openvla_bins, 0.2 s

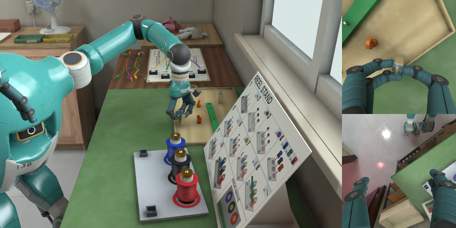R -348 31 710, 2 89 46, 54 -39 74, 126, tips 0 -75 146, 12 74 147, -12 74 147. L 33 14 1267, 2 89 45, -67 35 -66, 4, tips 0 12 129, 12 -17 132, -12 0 123. Base. Camera 628, -2 -89 -46

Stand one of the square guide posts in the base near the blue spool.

128 128 128 128 128 128 255 128 128 128 128 128 128 128 128 128 128 110 118 128 128 128 0 128 132 131 128 124 130 128 125 130 128 128 128
